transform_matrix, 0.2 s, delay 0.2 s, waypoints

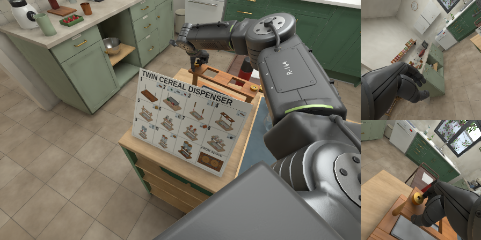R 636 -460 182, 0 0 -100, 33 -94 0, 25, tips 12 15 104, 12 69 105, 5 36 62, -8 34 55, -18 33 50. L 573 330 455, 36 -11 -93, -79 50 -36, 16, tips 13 -25 105, 20 -53 105, 5 -54 106, -8 -34 55, -18 -33 50. Base. Head -33 52. Camera 119 -40 633, 52 -33 -79, -54 -84 0
right matrix: 0.942 0.335 0.002 0.636 0.335 -0.942 -0.003 -0.460 0.001 0.003 -1.000 0.182; gripper: 0.025; thumb: 0.012 0.015 0.104; index: 0.012 0.069 0.105; middle: 0.005 0.036 0.062; ring: -0.008 0.034 0.055; little: -0.018 0.033 0.050
left matrix: -0.500 -0.789 0.356 0.573 -0.861 0.496 -0.110 0.330 -0.090 -0.362 -0.928 0.455; gripper: 0.016; thumb: 0.013 -0.025 0.105; index: 0.020 -0.053 0.105; middle: 0.005 -0.054 0.106; ring: -0.008 -0.034 0.055; little: -0.018 -0.033 0.050
base: 0.000 0.000 0.000
head: -0.567 0.908

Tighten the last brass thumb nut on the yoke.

right matrix: 0.941 0.337 -0.001 0.629 0.337 -0.941 0.003 -0.444 0.000 -0.003 -1.000 0.182; gripper: 0.021; index: 0.014 0.059 0.105
left matrix: -0.500 -0.789 0.357 0.572 -0.862 0.496 -0.110 0.329 -0.090 -0.363 -0.928 0.455; gripper: 0.017; thumb: 0.013 -0.024 0.105; middle: 0.005 -0.053 0.106; little: -0.017 -0.032 0.049
